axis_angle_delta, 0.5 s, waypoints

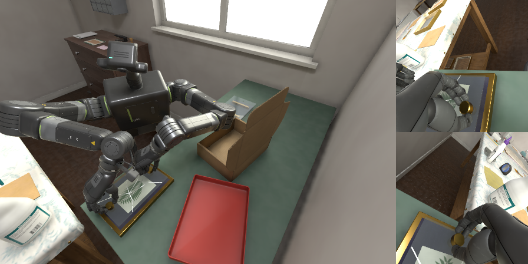R 573 -197 35, 0 0 -100, 35 -94 0, 19, tips 15 30 125, 24 65 126, 6 63 126, -10 40 66, -21 40 59. L 485 -46 33, 0 1 -100, 33 94 1, 21, tips 15 -29 124, 24 -65 125, 6 -65 125, -10 -40 66, -21 -39 60. Base. Camera 936 -30 605, -68 28 -68, 39 92 -1

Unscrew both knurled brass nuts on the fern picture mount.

right position: 0.1 0.0 0.3; rotation: 0.00 0.00 1.00 57.0; gripper: 0.3; thumb: 0.1 1.7 -0.6; index: -0.1 -1.0 -0.2; middle: 0.0 -0.8 -0.4; ring: 0.0 0.0 -0.5; little: 0.1 0.0 -0.3
left position: -0.1 -0.1 0.2; rotation: 0.00 -0.01 1.00 57.4; gripper: 0.2; thumb: 0.3 -1.7 -0.5; index: -0.1 1.1 -0.3; middle: -0.1 1.0 -0.3; ring: 0.0 0.0 -0.5; little: 0.1 -0.1 -0.5
base: 0.0 0.0 0.0
